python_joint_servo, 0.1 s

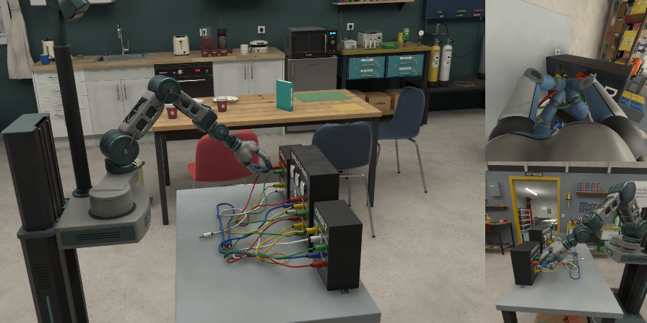R joints -82 55 39 102 18 -7 63, 641 340 133, 76 5 -65, 51 -67 54, 4, tips 0 -14 150, 7 0 157, 0 10 156, -14 0 152. Torso joints 588. Base. Camera 344 -1525 862, 10 93 -35, 99 -12 -3
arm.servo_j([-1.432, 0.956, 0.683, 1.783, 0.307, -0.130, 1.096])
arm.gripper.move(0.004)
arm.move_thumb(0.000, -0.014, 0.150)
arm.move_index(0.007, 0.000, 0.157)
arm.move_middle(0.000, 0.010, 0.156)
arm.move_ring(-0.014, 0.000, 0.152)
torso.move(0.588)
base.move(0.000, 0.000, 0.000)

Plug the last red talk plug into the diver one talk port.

arm.servo_j([-1.380, 0.941, 0.705, 1.738, 0.273, -0.130, 1.060])
arm.gripper.move(0.000)
arm.move_thumb(0.000, 0.002, 0.140)
arm.move_index(-0.038, 0.000, 0.114)
arm.move_middle(0.000, -0.035, 0.116)
arm.move_ring(0.019, 0.000, 0.126)
base.move(0.000, 0.000, 0.001)
